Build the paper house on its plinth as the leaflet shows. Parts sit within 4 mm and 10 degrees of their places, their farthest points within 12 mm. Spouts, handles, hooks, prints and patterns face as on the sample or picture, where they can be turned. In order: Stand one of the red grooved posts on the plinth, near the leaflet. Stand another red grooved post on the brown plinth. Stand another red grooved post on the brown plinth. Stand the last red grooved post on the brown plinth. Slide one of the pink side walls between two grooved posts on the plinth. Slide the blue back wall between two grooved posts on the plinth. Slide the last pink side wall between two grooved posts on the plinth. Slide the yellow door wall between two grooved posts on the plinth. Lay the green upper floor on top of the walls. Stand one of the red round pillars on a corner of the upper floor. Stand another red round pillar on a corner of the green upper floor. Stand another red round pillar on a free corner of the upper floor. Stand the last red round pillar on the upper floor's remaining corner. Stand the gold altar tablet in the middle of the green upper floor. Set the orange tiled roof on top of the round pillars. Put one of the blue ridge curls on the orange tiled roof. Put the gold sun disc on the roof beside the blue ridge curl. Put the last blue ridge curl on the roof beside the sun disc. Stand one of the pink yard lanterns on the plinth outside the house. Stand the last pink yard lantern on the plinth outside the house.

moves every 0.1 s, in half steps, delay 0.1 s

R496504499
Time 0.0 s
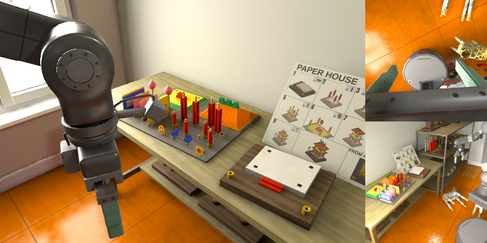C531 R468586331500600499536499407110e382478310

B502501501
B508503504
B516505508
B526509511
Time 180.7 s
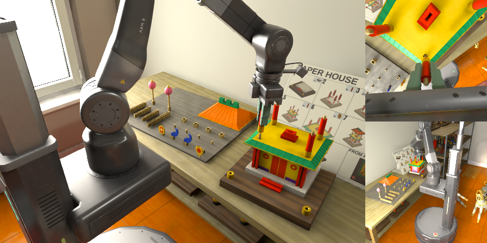C531 R555610429500600500511500401015e490485427

R496510501
R497510500
R499510498
R500510500
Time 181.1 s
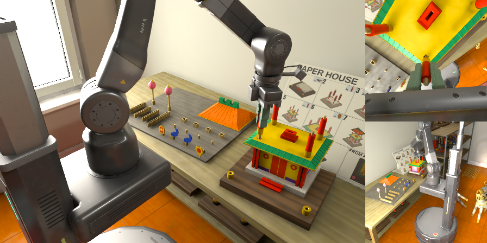C531 R555612429501600501511501401015e491486427

R498510501
R498510501
R498510501
R497510500
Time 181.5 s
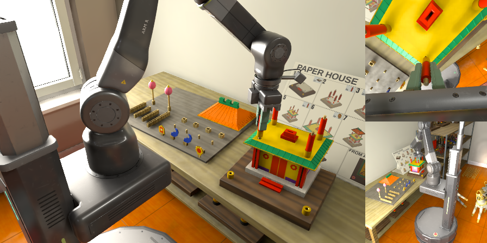C531 R555615429501600501511501401015e493487427

R497510500
R497510500
R498508501
hold
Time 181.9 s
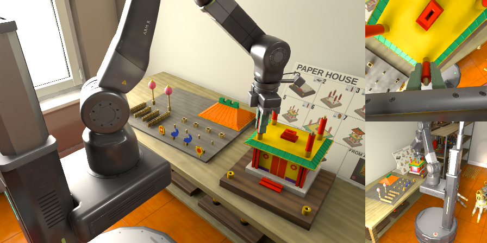C531 R555616429501600501511501401015e494487428

hold
R498498501
hold
hold
R497500500
R497500500500500500517
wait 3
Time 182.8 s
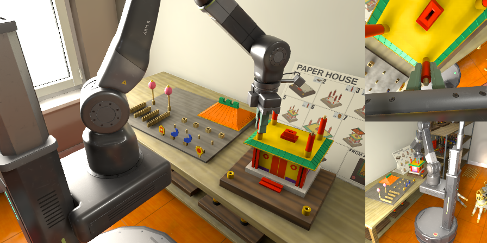C531 R555616429501600501511501401016e494488428

hold
hold
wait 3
R499486498
R499470498
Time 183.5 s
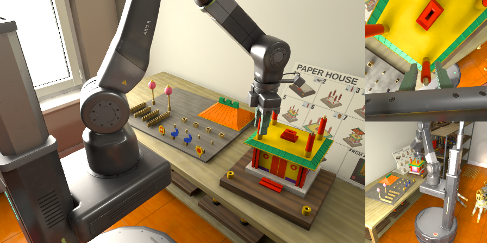C531 R555616429501600501511501401032e494487428

R498442501
R498422501500502500492
R494424502
R486444508501504502500
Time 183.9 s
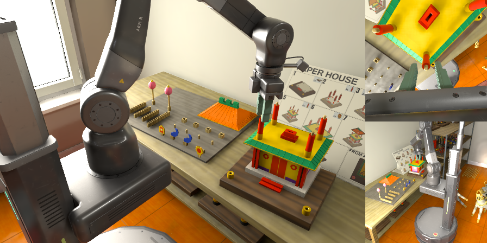C531 R555604429501600501510501400032e487484426

R465472526504510505500
R440496547506518508500
R422514560507522510500
R413524567508526511500
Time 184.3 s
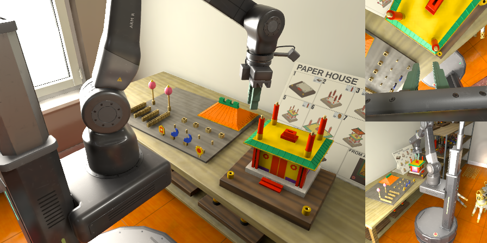C531 R546599436497600504500504400024e479481425

R409530569508528514500
R409534569508528514500
R411538568508526514500
R411540568508526514500
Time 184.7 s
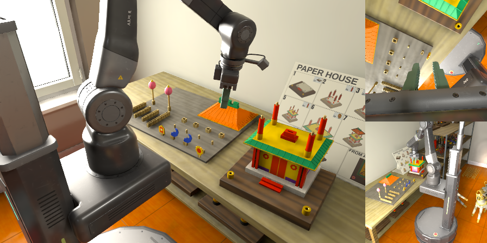C531 R525607452488599511478508403024e472480429

R413544567506526515500
R414546566506526515500
R416548564506524515500
R416550564505524516500
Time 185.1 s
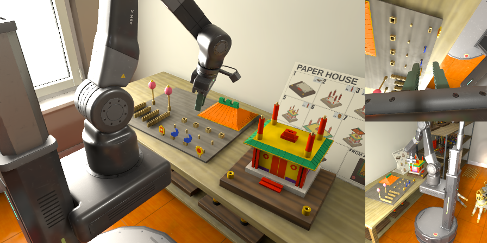C531 R507617466481596518459509409024e473481436

R416552564505524516500
R419556565503524515500
R423560561503524515500
R425564557503522515500
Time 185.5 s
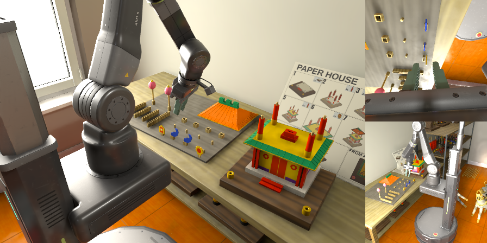C531 R489629480474594524443505418024e476486450

R435570550503518515500
R446570542502514513500
R467558526502510509500
R484540512
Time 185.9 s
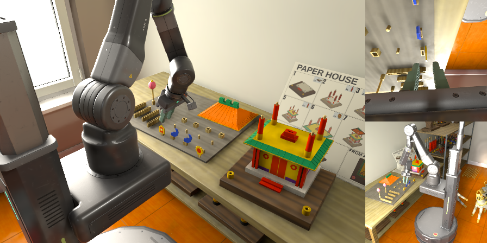C531 R478642489469591528434500425024e482496467

R497520502
hold
R499500498
hold
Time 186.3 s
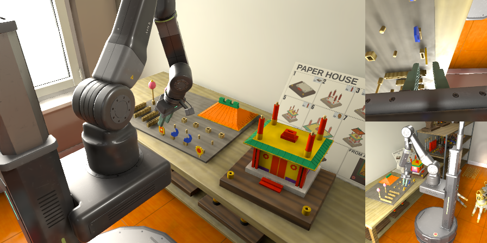C531 R478645489468591528434500425024e484499470

R499500498
R497506500
R494516502
R490528507
R487536509
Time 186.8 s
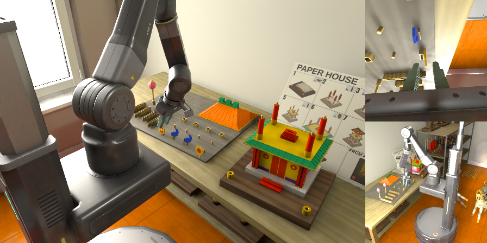C531 R476649490468591528434500425024e485502473

R489530508
R492520506
hold
R497502500
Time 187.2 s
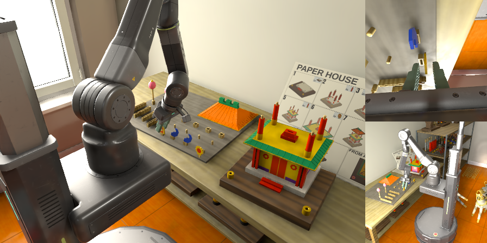C531 R475653492468591528434500425024e487506478

hold
R499500498500500500476
hold
hold
hold
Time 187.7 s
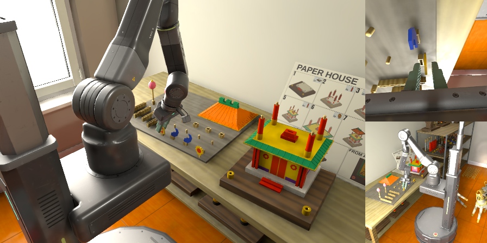C531 R475654492468591528434500425003e487506478

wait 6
R500498497
hold
hold
hold
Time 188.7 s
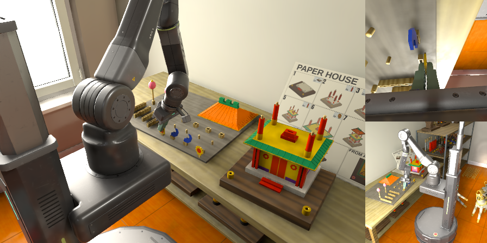C531 R475654492468591528434500425003e487506478

R499486498
R500470497
R502450496
R510438493
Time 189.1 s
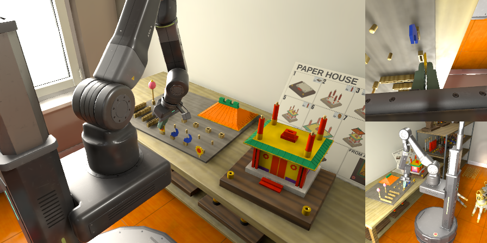C531 R475649491468591528434500425003e485504476

R532432479
R556434464
R570438453
R578444450
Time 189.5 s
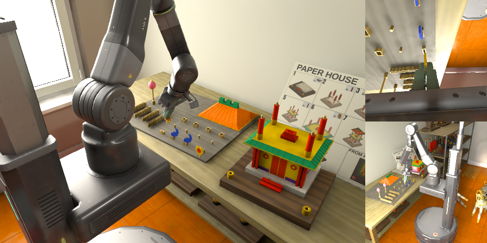C531 R483635486468590528434500425003e480492461

R581450448
R583454447
R585456447499498498500
R585458447
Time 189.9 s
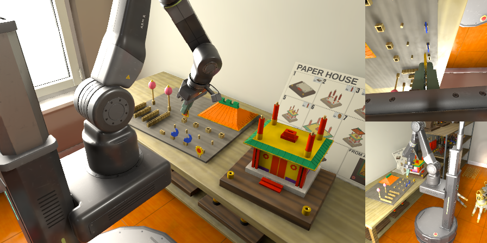C531 R503623474468591528434500425003e483486443

R585460447
R587462446
R587464446500498500500
R587466446
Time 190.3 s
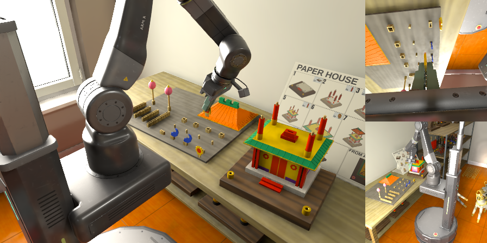C531 R522615462468591528435500424003e488486435

R587468446
R587470443
R587470443
R589472445
